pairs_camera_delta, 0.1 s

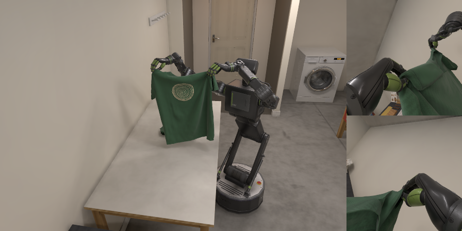R -135 -318 1692, -54 84 -8, -56 -43 -71, 0, tips 18 50 121, 20 60 127, 4 49 123, -13 49 122, -27 51 109. L 252 -282 1627, -72 69 8, 60 58 55, 0, tips 17 -47 121, 23 -59 127, 5 -55 125, -13 -49 122, -28 -51 109. Base. Camera 1201, -6 -87 -49

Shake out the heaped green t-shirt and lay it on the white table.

R: position x=+0 y=+29 z=+6 rotation rx=+0.7 ry=+0.4 rz=-0.9 thumb thumb_x=+1 thumb_y=+24 thumb_z=-14 index index_x=+0 index_y=-26 index_z=-11 middle middle_x=+0 middle_y=-4 middle_z=-3 ring ring_x=+0 ring_y=+1 ring_z=+0 | L: position x=+0 y=+29 z=+7 rotation rx=+0.5 ry=+0.8 rz=-1.5 thumb thumb_x=+3 thumb_y=-26 thumb_z=-15 index index_x=-4 index_y=+23 index_z=-11 middle middle_x=+0 middle_y=+9 middle_z=-4 ring ring_x=+0 ring_y=+0 ring_z=+0 little little_x=+0 little_y=+0 little_z=+0 | base forward=+0 left=+0 turn_left=+0.0
